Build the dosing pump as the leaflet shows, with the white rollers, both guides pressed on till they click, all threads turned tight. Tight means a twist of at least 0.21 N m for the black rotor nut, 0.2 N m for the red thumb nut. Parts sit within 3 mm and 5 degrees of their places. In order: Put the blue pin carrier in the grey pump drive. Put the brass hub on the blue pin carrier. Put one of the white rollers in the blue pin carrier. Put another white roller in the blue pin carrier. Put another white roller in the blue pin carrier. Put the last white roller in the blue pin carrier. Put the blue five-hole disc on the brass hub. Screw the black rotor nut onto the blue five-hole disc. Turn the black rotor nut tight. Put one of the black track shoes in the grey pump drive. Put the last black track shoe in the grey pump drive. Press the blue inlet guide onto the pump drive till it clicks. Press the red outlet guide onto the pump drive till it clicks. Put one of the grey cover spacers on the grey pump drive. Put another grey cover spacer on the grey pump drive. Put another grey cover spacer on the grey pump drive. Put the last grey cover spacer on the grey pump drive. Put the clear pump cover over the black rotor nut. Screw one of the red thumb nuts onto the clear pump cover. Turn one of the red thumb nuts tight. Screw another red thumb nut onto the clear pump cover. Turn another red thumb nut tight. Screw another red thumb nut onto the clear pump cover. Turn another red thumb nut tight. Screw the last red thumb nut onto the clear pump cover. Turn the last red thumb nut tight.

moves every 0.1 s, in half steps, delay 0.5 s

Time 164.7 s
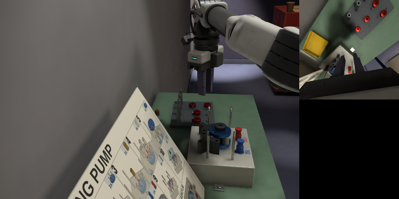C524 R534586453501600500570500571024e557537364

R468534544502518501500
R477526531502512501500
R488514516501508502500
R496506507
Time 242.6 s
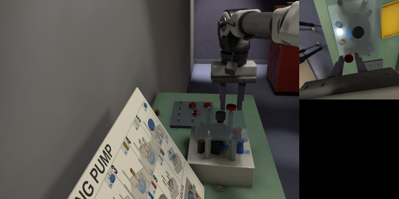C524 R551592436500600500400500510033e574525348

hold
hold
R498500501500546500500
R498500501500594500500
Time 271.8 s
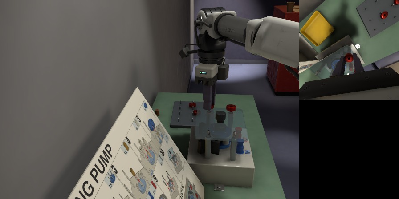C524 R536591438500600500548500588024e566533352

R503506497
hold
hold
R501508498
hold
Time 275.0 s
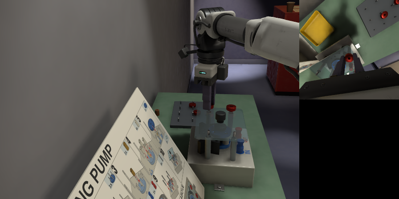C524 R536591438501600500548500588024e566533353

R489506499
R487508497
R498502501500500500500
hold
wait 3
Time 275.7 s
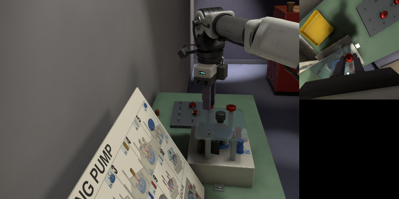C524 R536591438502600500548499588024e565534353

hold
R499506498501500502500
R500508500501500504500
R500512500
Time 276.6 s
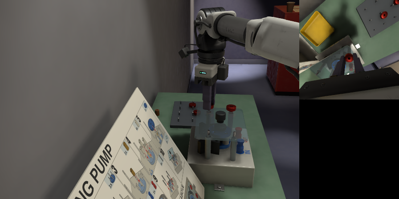C524 R536591438500600500548500587024e566533352

R502496499
hold
hold
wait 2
R500502500
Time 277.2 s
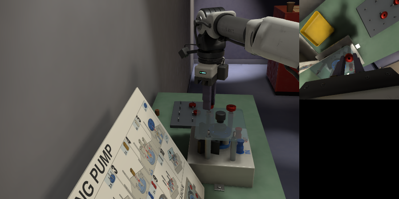C524 R536591439500600500548500587024e566533352

R500504500
R500504500
R500504500
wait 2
R500502500499546498500
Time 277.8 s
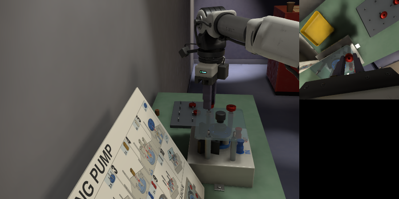C524 R536590438500600500548500588024e566533352

R499502498499592498500
R499502498500610500500
R499502498500612500500
R499502498500614500500
R499502498500614500500
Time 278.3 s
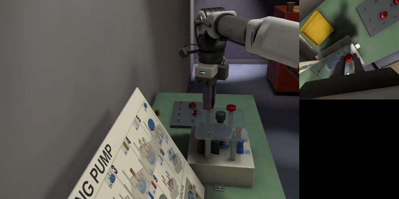C524 R536591438500600500551500586024e566533352

R499502498500614500500
R499502498500614500500e495516504
R499502498499612498500e499504498
R499502498499612498500
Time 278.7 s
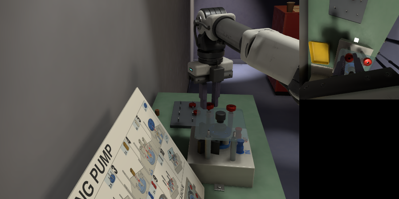C524 R536591439500600500598500522024e563540352

R499502498500612500500e500502500
R499502498500614500500e502490501
R498502499499614498500
R498502499499612498500e501494502
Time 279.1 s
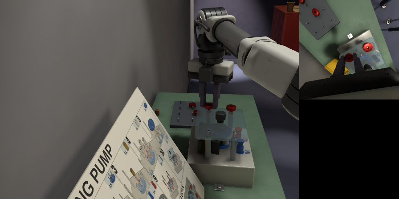C524 R536591439500600500581500442024e562546352

R498502499500612500500
R498502499500612500500e496514501
R498502499500612500500
R498502499500606500510
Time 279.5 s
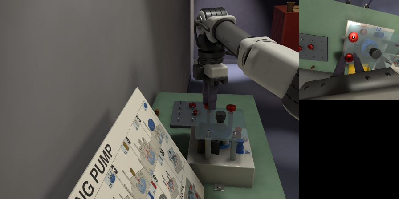C524 R536591438500600500512500401024e562546352

R498502499500568500509
hold
hold
hold
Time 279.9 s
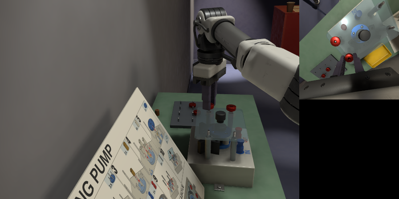C524 R536591438501600500435500424024e561548352

hold
hold
hold
R501502502
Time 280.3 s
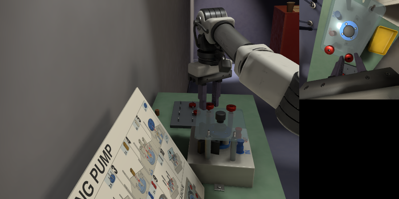C524 R536591438500600500410500456033e560552353

R501506502
hold
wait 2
R500500500500454500500
R500500500500408500500
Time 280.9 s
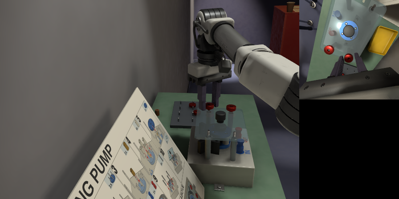C524 R536592438500600500410500456033e560552353

R502500499500390500500
R502500499500388500500
R500500500498386501500
R500500500500386500500
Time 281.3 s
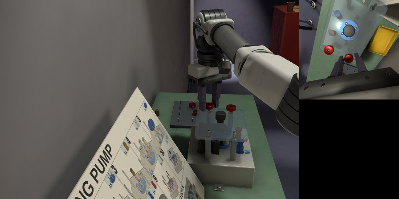C524 R536592438500600500410500456033e560552353

R500500500501388502500
R500500500500388500500e515456500
R500500500500388500500
R500500500500386500500
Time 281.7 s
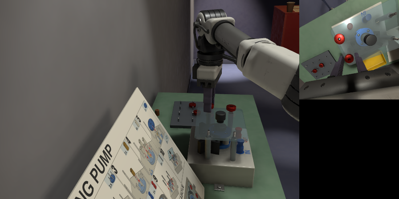C524 R536592438500600500474500404033e562547352

R500500500500386500500e505484503
R500500500500386500500e500500500
R500500500500388500500e502496499
R500500500499388502500e500500500
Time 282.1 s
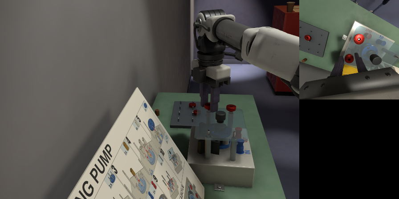C524 R536592439500600500554500416033e564539352

R500500500499388502500
R500500500500386500500e499504498
R500500500500386500500e499502498
R500500500500388500500e498504501
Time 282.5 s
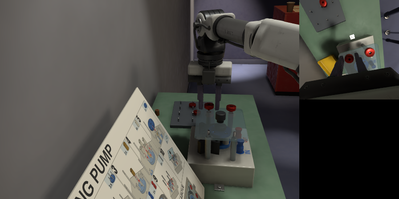C524 R536592439501600500599499484033e565534353

R500500500498388501500e500500500
R500500500498386501500e498506499
R500500500500386500500e499504498
R500500500501388502500e502494501
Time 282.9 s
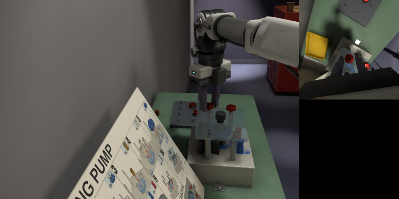C524 R536592439500600500578500563033e566533353

R500500500499388502500e500502500
R500500500498386501500
R500500500500386500500e498504501
R500500500500386500500e499500498
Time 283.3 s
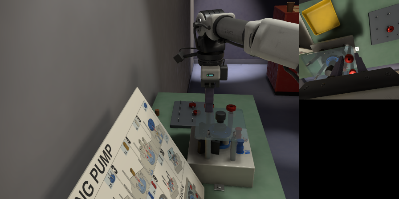C524 R536592438501600500506500600033e565534353

R500502500500388500500
R500500500498396501500
R502498499500434500500
R500500500500474500500
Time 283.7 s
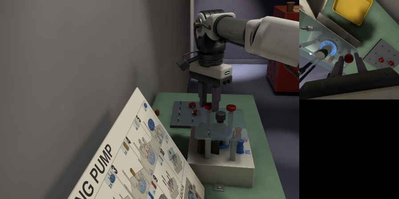C524 R536592438500600499430500571033e566533353

hold
R500500500500500500467
hold
hold
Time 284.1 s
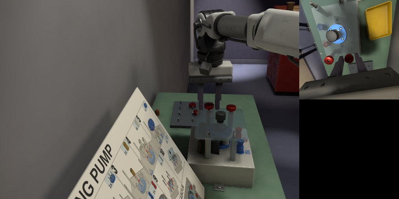C524 R536592439500600500400500502033e567529353

hold
hold
hold
hold
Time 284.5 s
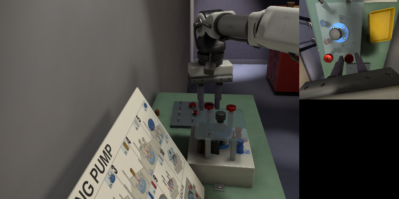C524 R536592438500600500400500497033e568527354

hold
hold
hold
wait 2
R500500500500548500500e491524496
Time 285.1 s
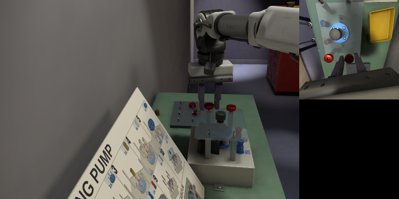C524 R536592438500600500400500497025e568527353

R500500500500594500500
R500500500500612500500
R500500500502612499500e486544495
R500498500502612499500
R500498500500612500500
R500498500500614500500
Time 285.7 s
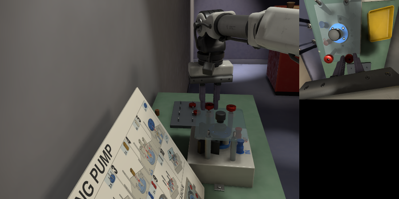C524 R536592438500600500401500510024e567529353

R500498500501614498500e487542499
R500498500499612498500
R500498500500612500500
R500498500502614499500e500504500
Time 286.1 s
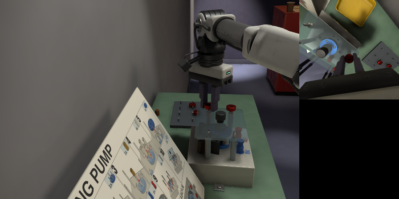C524 R536592438500600500440500580024e564538352

R500498500500614500500
R500498500500612500500
R500498500499612498500e502492499
R500498500499614498500
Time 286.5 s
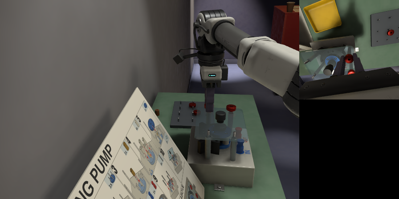C524 R536592438500600499519501598024e562546352

R500498500499614498500e498510499
R500498500499614498500e502490499
R500498500499612498500
R500498500499612498500
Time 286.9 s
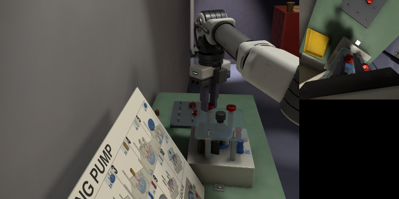C524 R536592439500600500586500551024e561549352

R498498501499614498500e501496498
R498498501499614498500e503488497
R498498501499612498500
R498498501499612498500e501490502
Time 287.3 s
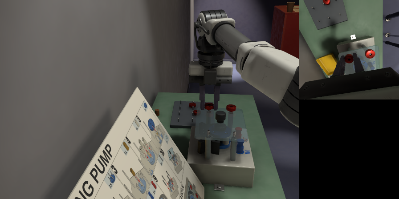C524 R536592439500600500596500470024e561547352

R498498501500614500500
R498498501500614500500e498506501
R498498501500614500500e502492499
R498498501500612500500e502490499
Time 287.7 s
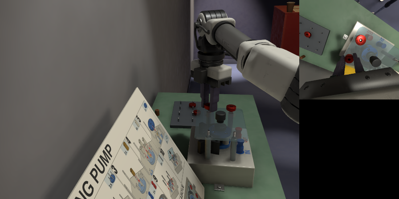C524 R536592439500600500542500409024e561548352

R498498501500604500510
R498498501500566500509
R498498501500526500500
hold
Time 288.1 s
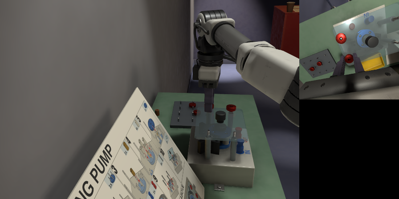C524 R536592438500600500471500404024e561549352

hold
hold
hold
hold
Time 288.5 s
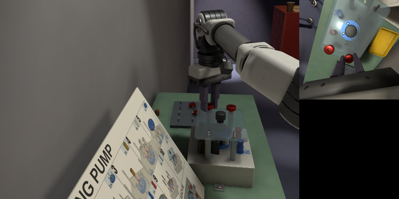C524 R536593438500600499411500454024e561549352

R500500500500454500500
R500500500500406500500
R502500499500388500500
R502500499501388502500
R500498500500388500500e512460499
